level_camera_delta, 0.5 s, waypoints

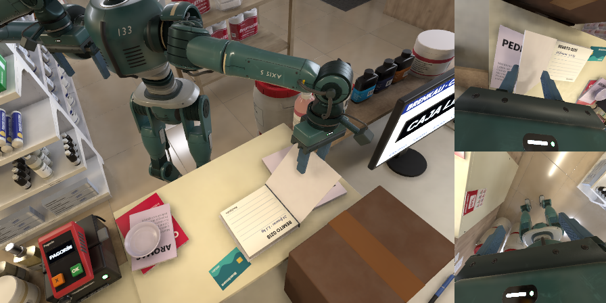R -442 394 643, 0 100 0, -96 0 27, 110. L 124 532 378, -11 99 -12, -85 -16 -51, 46. Camera 656, -10 77 63, 99 13 0

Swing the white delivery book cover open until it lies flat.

R500500500500500500500 L536558518490501525500
